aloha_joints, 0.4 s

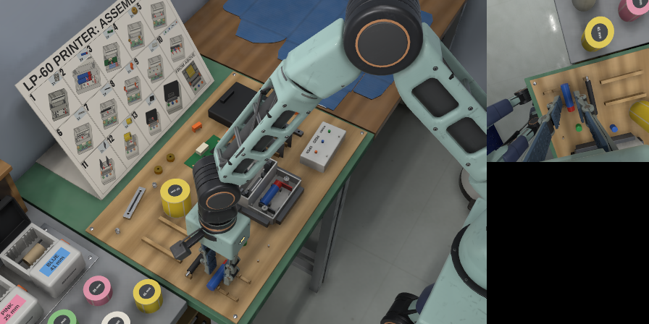R joints -7 42 20 111 -26 31 -45, 453 180 35, 1 0 -100, 100 -1 1, 30. Torso joints 400. Base. Camera 120 628 1093, 32 -52 -79, -85 -53 0
[-0.118, 0.725, 0.349, 1.940, -0.452, 0.543, -0.783, 0.22, 0.400, 0.000, 0.000, 0.000]

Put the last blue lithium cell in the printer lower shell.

[-0.119, 0.729, 0.349, 1.936, -0.453, 0.544, -0.783, 0.09, 0.400, 0.000, 0.000, 0.000]
